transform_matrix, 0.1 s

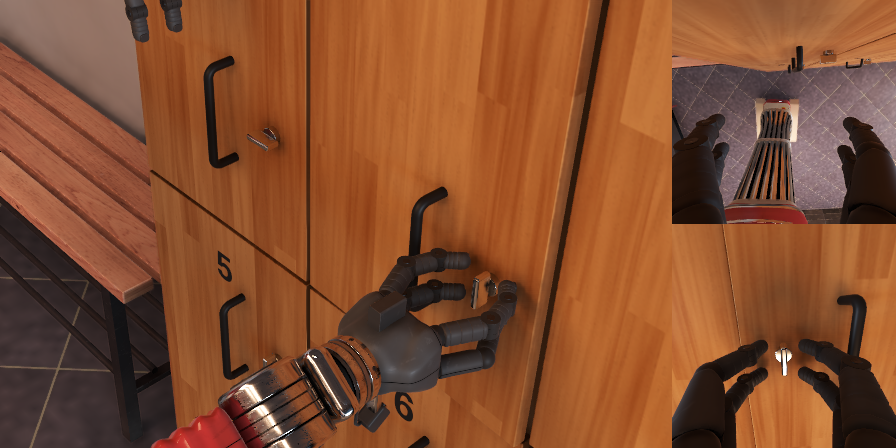R 586 -489 1056, 99 11 -4, -11 99 1, 33, tips 18 -25 147, 18 24 147, -18 24 147, -18 -28 148. L 467 -68 1216, 0 0 -100, 0 -100 0, 126, tips 18 74 147, 18 -74 147, -18 -74 147, -18 74 147. Camera 33 -1002 1693, 48 63 -60, 80 -60 2
right matrix: -0.038 -0.108 0.993 0.586 0.004 0.994 0.109 -0.489 -0.999 0.008 -0.037 1.056; gripper: 0.033; thumb: 0.018 -0.025 0.147; index: 0.018 0.024 0.147; middle: -0.018 0.024 0.147; ring: -0.018 -0.028 0.148
left matrix: 1.000 0.001 0.000 0.467 0.001 -1.000 0.000 -0.068 0.000 0.000 -1.000 1.216; gripper: 0.126; thumb: 0.018 0.074 0.147; index: 0.018 -0.074 0.147; middle: -0.018 -0.074 0.147; ring: -0.018 0.074 0.147

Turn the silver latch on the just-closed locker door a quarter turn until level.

right matrix: -0.002 -0.109 0.994 0.602 0.007 0.994 0.109 -0.489 -1.000 0.007 -0.001 1.054; index: 0.018 0.024 0.146; middle: -0.018 0.024 0.146; ring: -0.018 -0.025 0.147
